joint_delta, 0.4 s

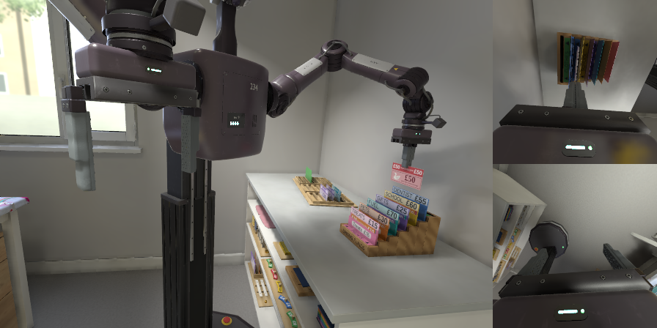R joints 18 135 -9 130 -68 40 127, 319 -383 1134, 0 0 -100, 0 -100 0, 110. L joints -29 136 5 90 -56 39 75, 483 470 1062, 0 0 -100, -67 -74 0, 0. Torso joints 762. Base. Camera 582 -519 1198, -63 76 -19, 76 64 4

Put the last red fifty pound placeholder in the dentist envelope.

R501500499500499501499500 L464494534483496487503500 B500500500
